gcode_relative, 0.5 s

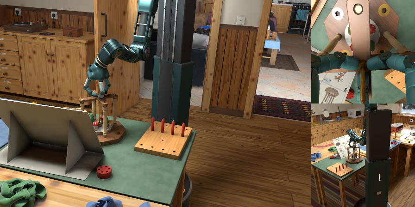R 450 102 971, -1 0 -100, -69 73 1, 15, tips 0 -16 135, 13 8 135, -13 8 135. Base. Camera 1148 1248 1502, -62 -68 -38, -75 66 5

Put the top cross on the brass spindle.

G91 G1 X-0.1 Y-0.1 Z-6.5 A0.0 B0.0 C0.0 S0.5
